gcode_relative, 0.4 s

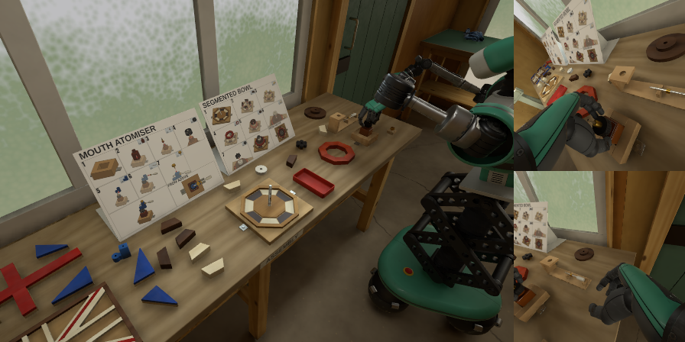R 573 -188 129, -10 64 -76, 99 15 0, 16, tips 15 26 125, 15 69 126, 6 44 74, -10 40 66, -21 39 60. L 510 59 91, 0 0 -100, -53 -85 0, 43, tips 15 -18 124, 24 -76 125, 6 -76 126, -10 -40 66, -21 -39 60. Base. Camera -19 1269 789, 56 -54 -63, -69 -73 1

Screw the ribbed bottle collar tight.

T1 G91 G1 X0.0 Y0.0 Z0.0 A0.0 B0.0 C0.0 S15.4
T2 G91 G1 X-0.3 Y0.5 Z0.0 A0.2 B0.0 C-1.1 S39.5
T2 M100 (thumb) -0.2 -3.3 0.0
T2 M100 (index) 0.0 4.1 0.0
T2 M100 (middle) 0.0 4.1 0.0
